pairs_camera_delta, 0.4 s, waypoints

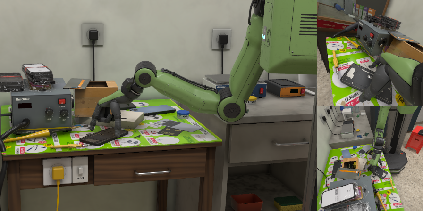R -170 77 1669, -18 98 3, -83 -16 53, 60, tips 15 -4 125, 15 99 126, 6 43 74, -10 40 66. Camera 527, 3 -97 -25

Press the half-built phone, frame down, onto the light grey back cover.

position x=+0 y=+2 z=+1 rotation rx=-0.1 ry=+0.0 rz=+0.0 grip=-16 thumb thumb_x=+0 thumb_y=+7 thumb_z=+0 index index_x=+0 index_y=-7 index_z=+0 middle middle_x=+0 middle_y=+0 middle_z=-3 ring ring_x=+0 ring_y=+0 ring_z=-3
